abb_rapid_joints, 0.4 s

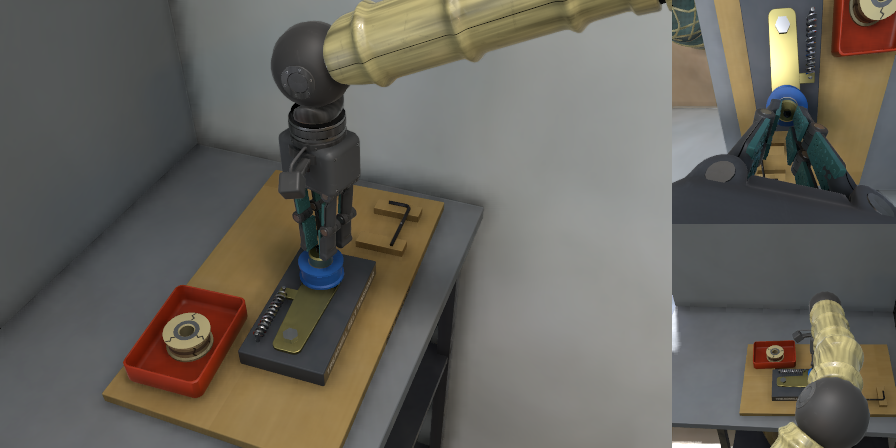R joints 126 -4 50 77 -40 -66 110, 773 203 113, 0 0 -100, 81 58 0, 19. Torso joints 481. Camera 142 322 660, 75 -16 -64, -24 -97 -5
MoveAbsJ [125.9,-4.1,49.8,76.6,-40.1,-66.3,110.2], vmax, fine, tool0;
g_MoveTo 18.6;
Set_torso [481.5];

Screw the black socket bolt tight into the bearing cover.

MoveAbsJ [120.2,-1.5,58.3,74.8,-50.2,-71.8,65.7], vmax, fine, tool0;
Set_torso [482.6];
